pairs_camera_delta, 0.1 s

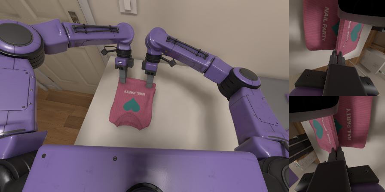R 25 -56 621, -11 82 56, 19 -54 82, 8. L -107 -82 634, -11 82 56, -19 53 -83, 7. Base. Head 2 63. Camera 1470, 0 -45 -89

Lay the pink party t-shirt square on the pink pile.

R: position x=+4 y=-9 z=+27 rotation rx=-1.5 ry=+0.0 rz=+0.0 grip=-2 | L: position x=+5 y=-9 z=+27 rotation rx=-1.5 ry=-0.4 rz=+0.2 grip=-3 | base forward=+0 left=+0 turn_left=+0.0
